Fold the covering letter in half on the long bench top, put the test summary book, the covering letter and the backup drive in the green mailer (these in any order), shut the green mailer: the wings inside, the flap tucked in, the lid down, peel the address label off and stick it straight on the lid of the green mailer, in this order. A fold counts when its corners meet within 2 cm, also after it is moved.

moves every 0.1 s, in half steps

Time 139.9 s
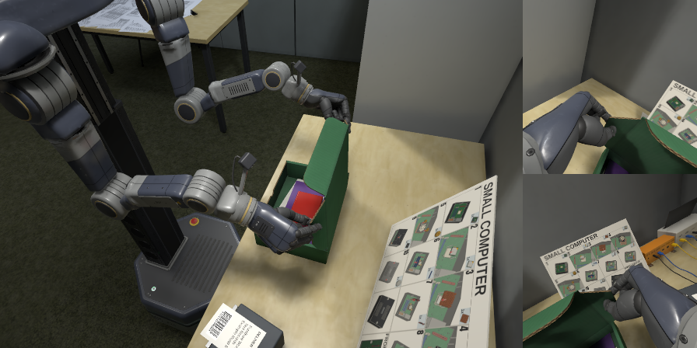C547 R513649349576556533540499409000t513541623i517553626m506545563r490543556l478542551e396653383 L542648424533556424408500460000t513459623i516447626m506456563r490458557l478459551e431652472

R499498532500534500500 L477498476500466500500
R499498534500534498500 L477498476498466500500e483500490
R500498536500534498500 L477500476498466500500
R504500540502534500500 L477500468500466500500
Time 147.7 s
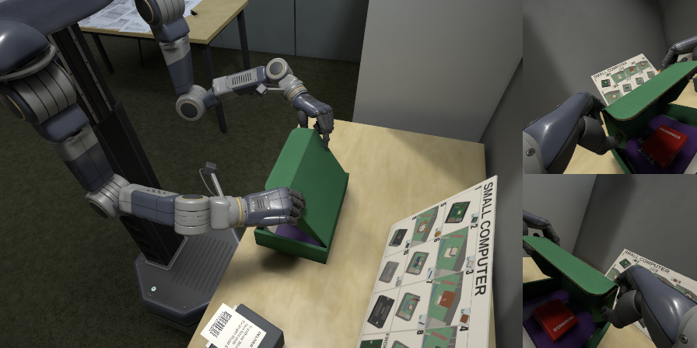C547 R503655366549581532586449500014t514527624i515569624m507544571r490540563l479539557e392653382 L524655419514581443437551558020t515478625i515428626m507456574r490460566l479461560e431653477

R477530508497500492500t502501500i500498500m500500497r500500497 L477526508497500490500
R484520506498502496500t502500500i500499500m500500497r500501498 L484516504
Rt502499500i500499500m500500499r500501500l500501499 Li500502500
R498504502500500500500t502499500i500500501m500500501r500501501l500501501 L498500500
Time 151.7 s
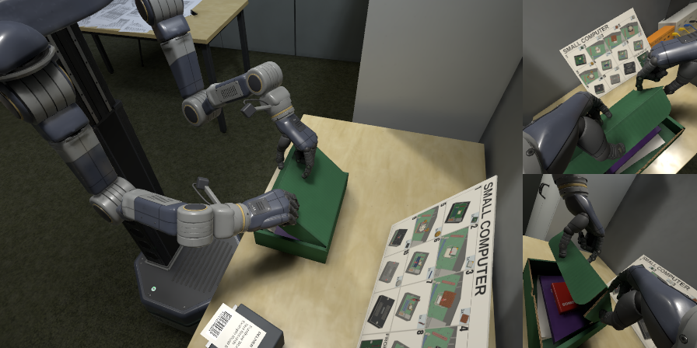C547 R499659365539588528584454530022t514520624i515572625m507543572r491541564l478539558e398652378 L507655396489597479418503557037t516494624i515427625m507456574r490460566l479461560e441648462

Rr500500502l501500502 Li500504500
Li500504500
Li500504500
Rm499500501 Li500504500
Li500504500
Lt499488500i501506498r500500499l500500499
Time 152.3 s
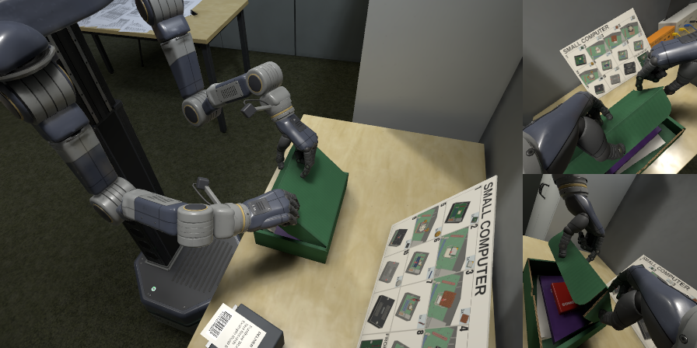C547 R499659365539588528584454530023t515520624i515573625m506543574r491541566l479539560e398652378 L508655396489597479418503557035t516495624i515432625m507456574r490460566l479461560e441648462

Lm500500498r500500498l500500498
L500502504i501505499m500500497r500500497
Ll500500498
Lt499491500
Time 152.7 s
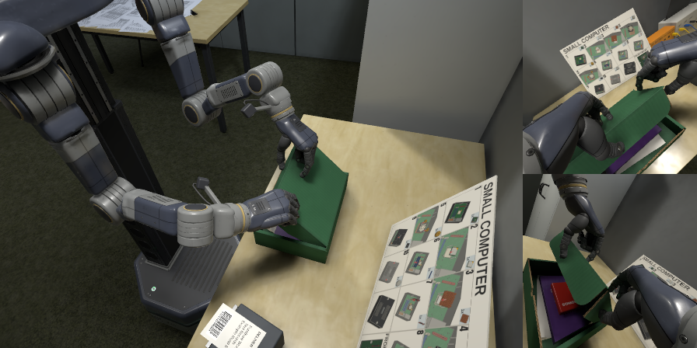C547 R499659365539588528584454530023t515520624i515573625m506543574r491541566l479539560e398652378 L508655396489597479418503557032t516492624i516433625m507456571r490460563l479460557e441649462

Lm500500499
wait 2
R499488486504504504500t500498500i500502500 L491518507495500486500
R497476472511508509500t500497500i500504500 L479532510491500475500
R494472464513512513500 L473538513489500473500
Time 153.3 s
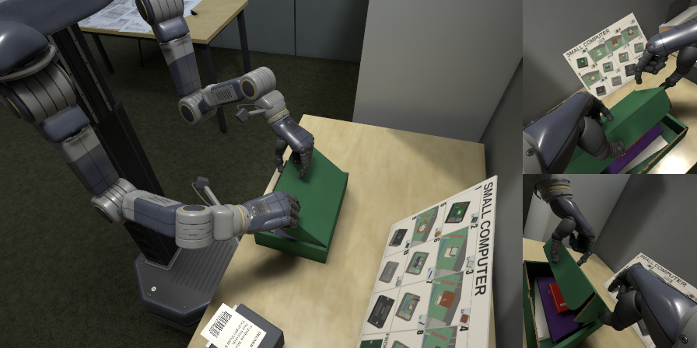C547 R499656362537588530586455525025t515519624i515575625m506543574r491541566l479539560e400652376 L506658396498597475419513557031t516491624i516435625m507456570r490460563l479460557e435651468

R492474463513514513500t501496500i500504500 L477538512489500473500
R482476458513520507500 L481538510489500475500
R467476451514528501500t500496500i500503500 L483538510492500477500
R459478450514532497500 L483536510492500477500
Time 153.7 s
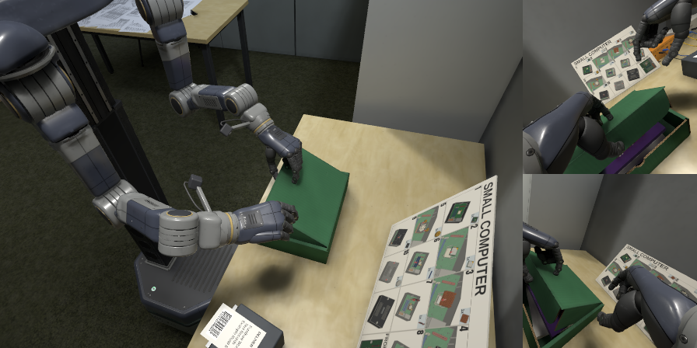C547 R496652354536587534590458510030t515516624i515578625m506543574r491541566l479539560e400651375 L503664398514594469422530555031t516491624i516434625m507456570r490460563l479460557e425653483

R459476450514532497500t500496500i500504500 L485534510492500477500
R461476452512530499500 L489534507492500481500
R463476452512530499500t500497500i500503500 L491532507492500483500
R463476454514532499500t500497500i500503500 L493532507494500481500t501493500i500504499
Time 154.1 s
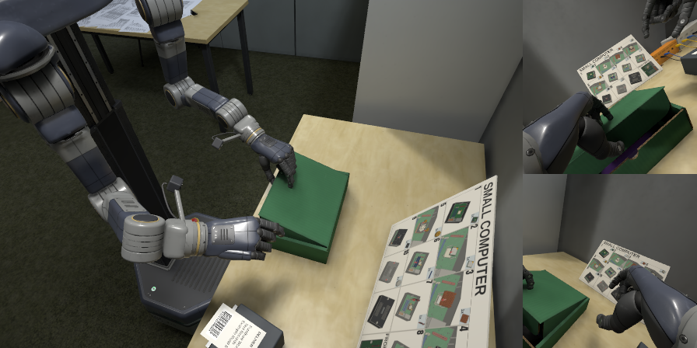C547 R487646342547582532588457482036t515511624i515582625m506543574r491541566l479539560e396652378 L500671399530588462429547552031t516491624i516433625m507456570r490460563l479460557e419652493

R465478457512530499500 L493530507494500484500t501495500i500503499
R479484474506518499500 L493520509500498502500t500498500i500501500
R493494493502506500500 L495508511508498519500t499501500i500499500
L495508511513498527500t499503500i500499500
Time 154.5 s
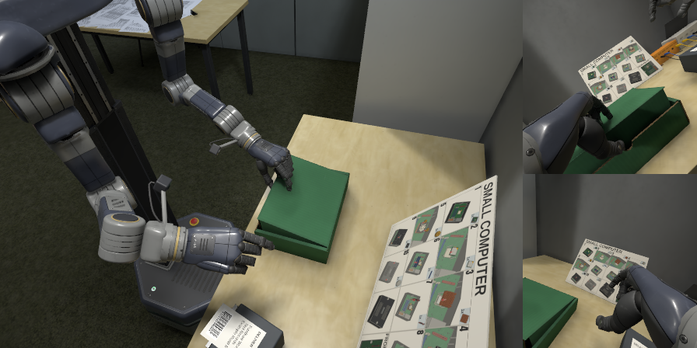C547 R482642335552580530584458466039t515509624i515584625m506543574r491541566l479539560e394653380 L498674400530587462429547552033t517491624i516430626m507456570r490460563l479460557e418652495

L491514511515498527500t499501500i500503500
L489516509514496521500t500502500i500502500
L489518509511494513500t500505500i501498500
R496498502 L489522507507494505500t499502500i500490499m500500502r500500502l500500501
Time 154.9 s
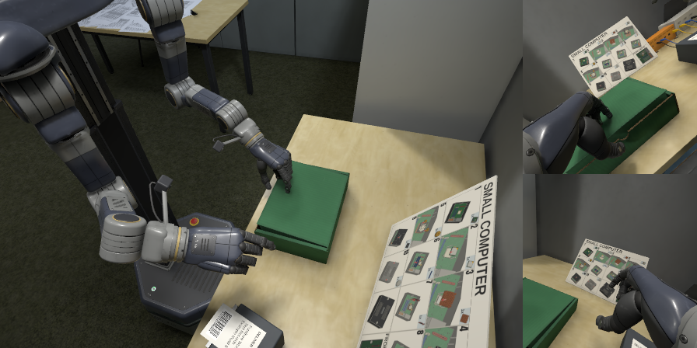C547 R483643335552580530584458467039t515509624i515584625m506543574r491541566l479539560e394653380 L496678402517594471421531553037t516494624i516427626m507456570r490460563l479460557e420652492

L490522503502496498500t499499500i500490499l500500502
L492524503499496494500t499497500i499489499m500500503r500500502
L492524503499496494500t499495500i499492499
L496516500i499494499r500500501
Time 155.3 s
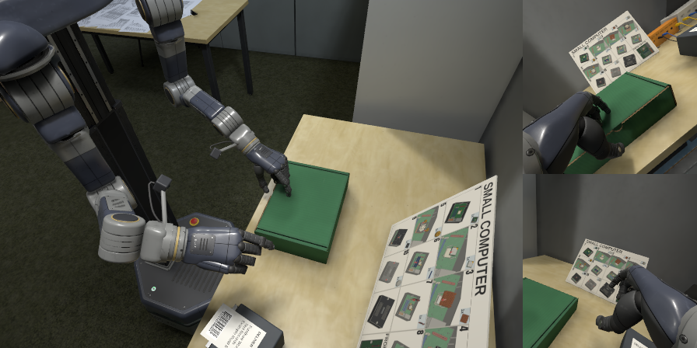C547 R482642335552580530584458467039t515509624i515584625m506543574r491541566l479539560e394653380 L494682402521594472421533551042t515492624i515414625m507456573r490460565l478460559e419652495

L498506500l501500501
L500502500i500499501m500500501
Li500501501
Rt500505500i500495500 L500498500i500503501
R496498504496508498500t500512500i500488500 L500480502i500504501
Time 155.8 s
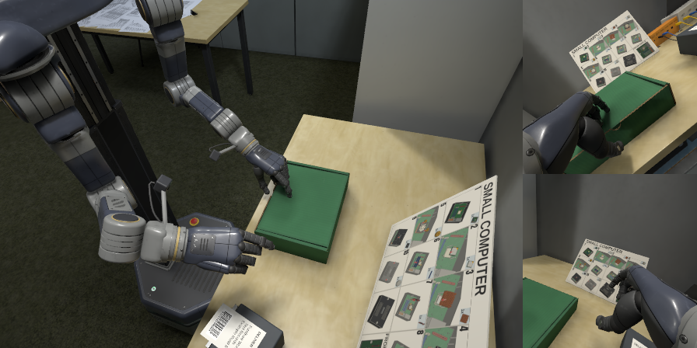C547 R482643335552580530584458467039t515509624i515584625m506543574r491541566l479539560e394653380 L494683402521594472421533551041t515490624i515412625m507456574r490460566l479461560e419652495

R493496507492516499500t500508500i500492500m500500499l500500499 L502460504500500502500t500497500i500505501
R487494513488522501500t500501500i500498500m501500500l499500500 L518460514495498507500t500490500i500512500
R486492516486528499500t500502500i500497500l499500500 L533474527491496513500t500490500
R486492518484532500500m500500501l500500501 L550478541486496522500t500491500i500511500
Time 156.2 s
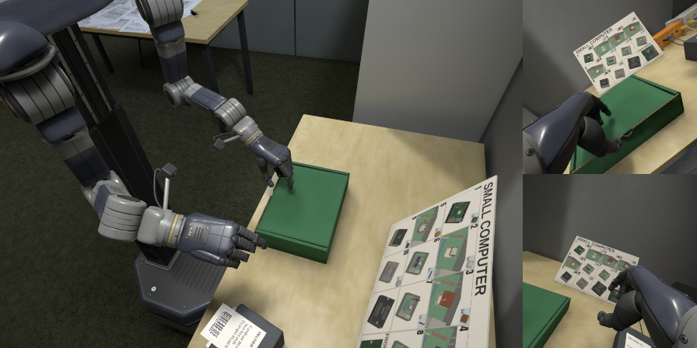C547 R481642336555582517580455459028t515517624i515576625m506543574r491541566l478539559e387653387 L497677404518594471419531549031t515484625i515421626m507456574r490460566l479461560e419652493

R486494516482532500500t500504500l501500500 L563474550483496526500t500491500i500512500
R483496514482532500500t501507499i501494499m500500499 L570472553479496528500t500491500i500511500
R481498512482532500500t501517497i502484497m500500497r499500497l501500497 L570474553479496530500t500492500i500507500
R475506507480532500500t500503500i500497500m500501500r499500500l500500499 L570472555479496528500t500496500i500504500
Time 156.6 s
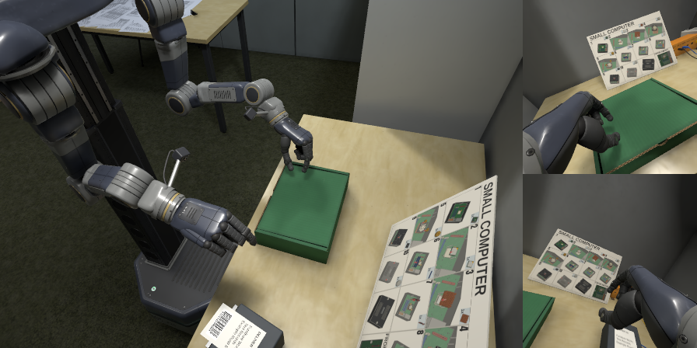C547 R477641339556582490566448446015t516526624i516567624m506543573r490541565l479539559e375651395 L512671416498590457411518543012t515473625i515435626m507456574r490460566l479461560e424653483

R466518498478530500500t499496501i499505501m500500501r500500501l500500501 L568474555481496528500t501498499i501504499e564494433
R452538483478522500500r500500502 L566474554481496528500t501493498i501509498m500500498r500500499l500500499
R442556468480512500500l500500501 L561476546481496526500t500499500i500500499m499500500r499500500l500501500
R437570458484502502500 L550480541486496522500i500498501
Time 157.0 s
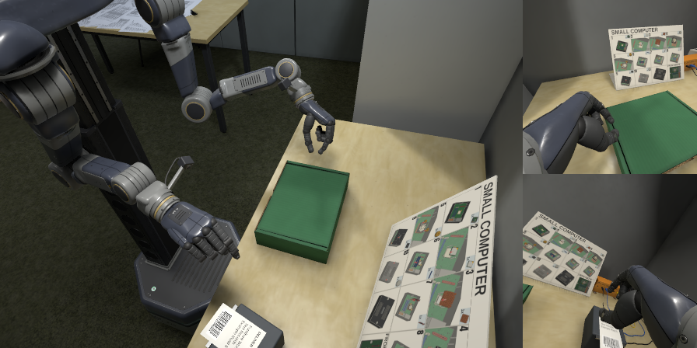C547 R468649335553579469557440445020t514522625i515572625m506543574r490540566l479539560e362646405 L526665426482581444408506538003t515467623i516441624m506456573r490460565l479461559e439651470

R437572454488496503500 L535486529491498515500m500500501r500500501
R437570450488494503500 L518492516495498509500
R441566452488494503500
R450554459490494503500
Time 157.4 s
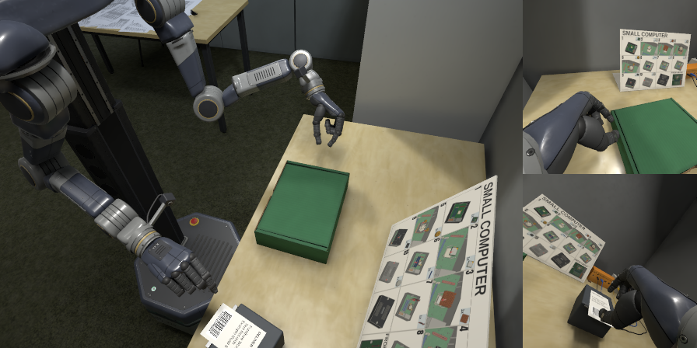C547 R455664324552577464561437453021t514522625i515572625m506543574r490540566l478539560e347640398 L531663430476576440407500537008t515470624i516437626m506456574r490460566l479461560e446649467

R465538469494496501500
R482518484
R494506497498500500500
hold
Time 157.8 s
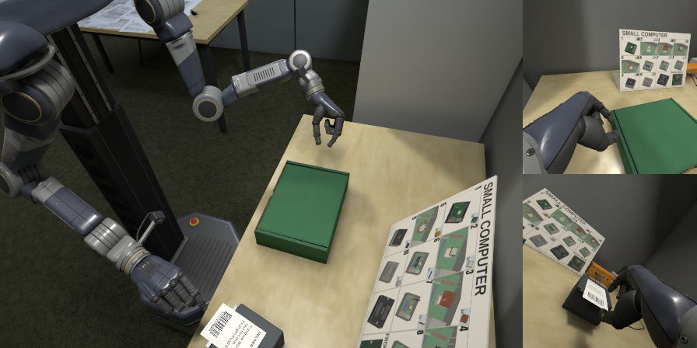C547 R450669320553576463562435456021t514522625i515572625m506543574r490540566l478539560e341637390 L531663430476576440407500537008t515470624i516437626m506456574r490460566l479461560e446649467

hold
hold
L498498500
R498498502
R498496502
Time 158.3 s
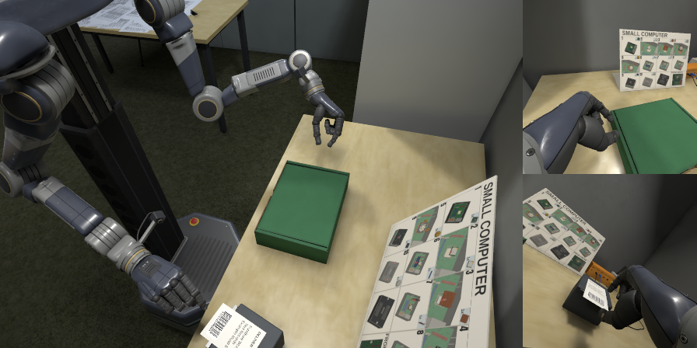C547 R450669320553576463562435456021t514522625i515572625m506543574r490540566l478539560e341637391 L531663430476576440407500537008t515470624i516437626m506456574r490460566l479461560e446649467

hold
hold
hold
R510514495
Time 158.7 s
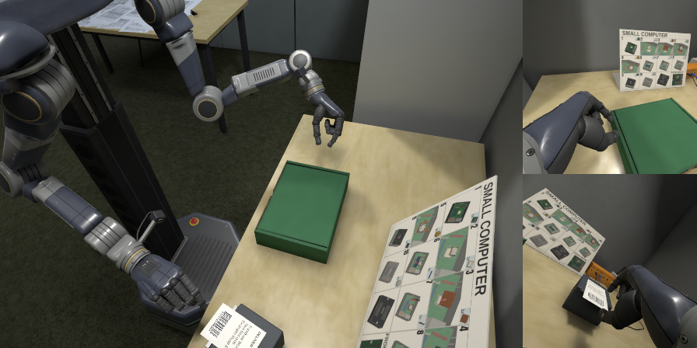C547 R450669320553576463562435456021t514522625i515572625m506543574r490540566l478539560e341637391 L531663430476576440407500537008t515470624i516437626m506456574r490460566l479461560e446649467

R523528486
R528534481
R528532481
R526526483
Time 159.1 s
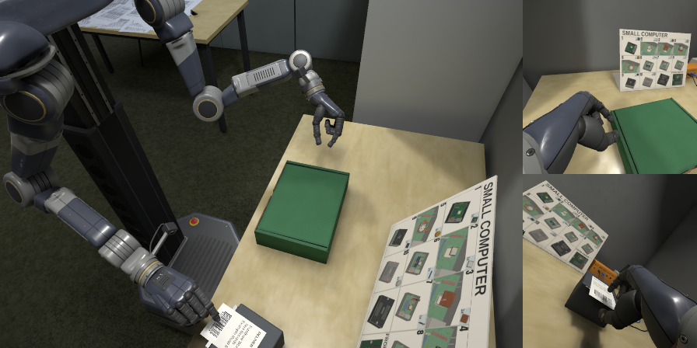C547 R456676316553576463562436456021t514522625i515572625m506543574r490540566l478539560e347641386 L531663430476576440407500537008t515470624i516437626m506456574r490460566l479461560e446649467

R524516483
R520508484
R519502486t501503500i500497500
R509498493t501506499i500498500
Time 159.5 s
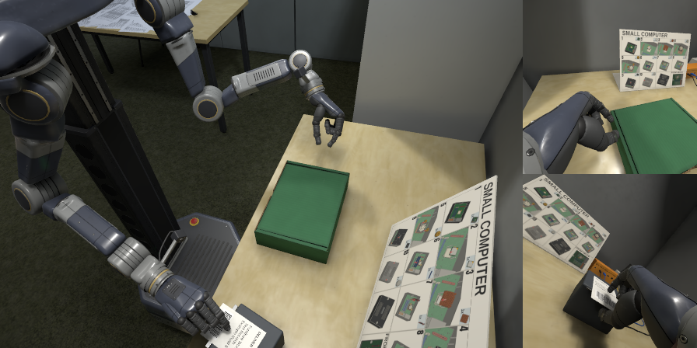C547 R461678313553576463562435456020t515522625i515572625m506543574r490540566l478539560e352644383 L531663430476576440407500537008t515470624i516437626m506456574r490460566l479461560e446649467

R500498500t501507499i501496500m500500497r500500497l501500498
R494498505t500504500i500496500m499500500r500500501l501500500
R492498505t500503500i500496500m500500501r500500501
R492498505i499496500l500500501
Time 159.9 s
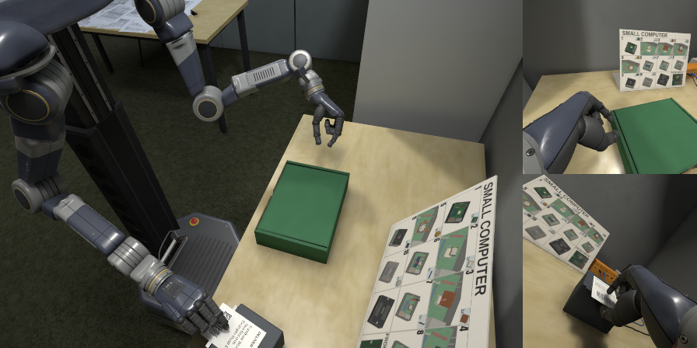C547 R460678313553576463562435456011t515529624i516567625m506543574r490540566l479539560e352644383 L531663430476576440407500537008t515470624i516437626m506456574r490460566l479461560e446649467

R494498505t500503500i500493500
R494498505t500503500i500495500
R494498505i500496500
R494496505t499503500i500496500
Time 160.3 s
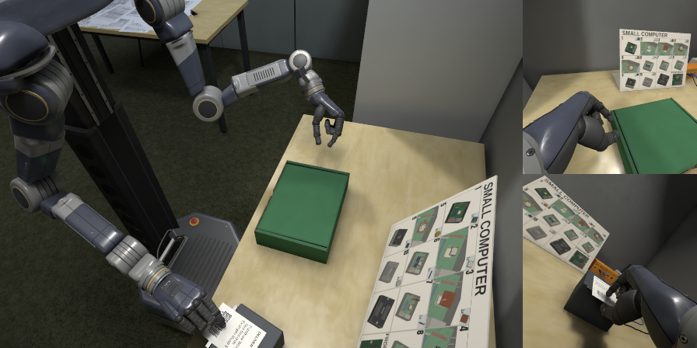C547 R460678314553576463562436456006t516532624i515561625m506543574r490540566l479539560e351643384 L531663430476576440407500537008t515470624i516437626m506456574r490460566l479461560e446649467

Rt499503500i500496500
R500492500t500503500i501495500
R504484498t500504500i500495500
R506480497t500504500i500495500
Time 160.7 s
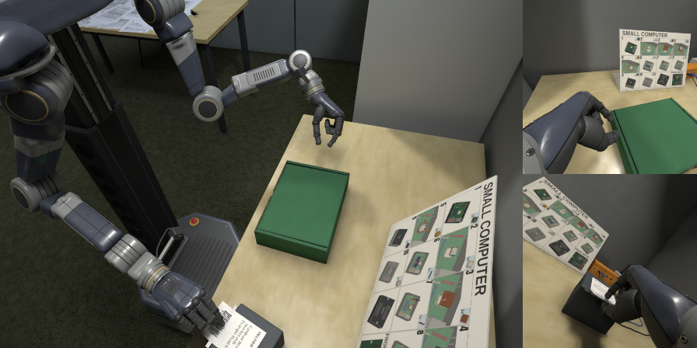C547 R460676313553576463562436456000t515536624i516556626m506543574r490540566l479539560e351644384 L531663430476576440407500537008t515470624i516437626m506456574r490460566l479461560e446649467

R508480495t500504500i501495500
R509478493t500504500i501495500
R511476493t500504500
R511474493t500504500
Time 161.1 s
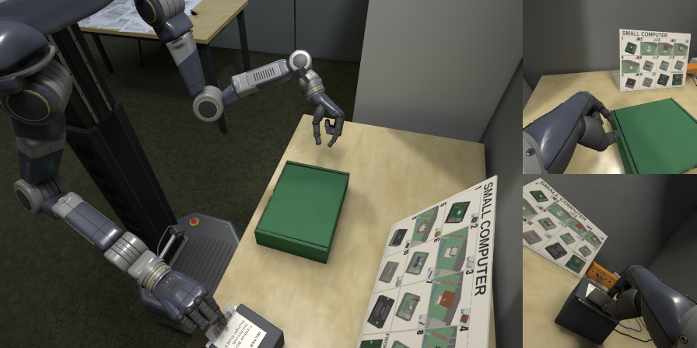C547 R462671312553577463562436456000t515536625i517552626m506543574r490540566l479539560e353645383 L531663430476576440407500537008t515470624i516437626m506456574r490460566l479461560e446649467

R513470491t500503499i500497499
R515468490t501509497i501494498m500500498r500500498l500500499
R517468490m500500497r500500497l501500497
R515468490m500500497
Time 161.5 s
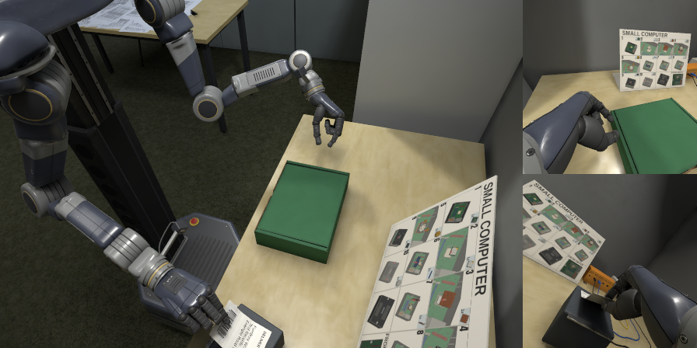C547 R466665309553577463562436456000t515538625i517549625m506543572r490540564l479539558e357646382 L531663430476576440407500537008t515470624i516437626m506456574r490460566l479461560e446649467

R513468491i500497499m500500497r500500497
R513468489m500500497r500500497l500500497e532512501
R515466488m500500497e536514502
R515466490e536512498
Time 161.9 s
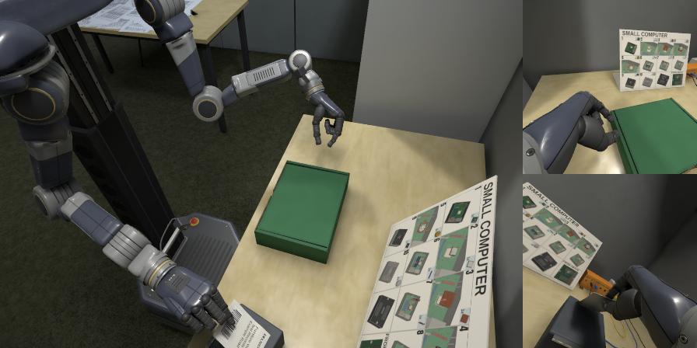C547 R469658307553577463562436456000t515538625i517549625m506543569r490540561l479539555e363649381 L531663430476576440407500537008t515470624i516437626m506456574r490460566l479461560e446649467

R515468490m500501498r500501498l500501499e536512498
R515466488e542512502
R511466493e541510504
R491468509
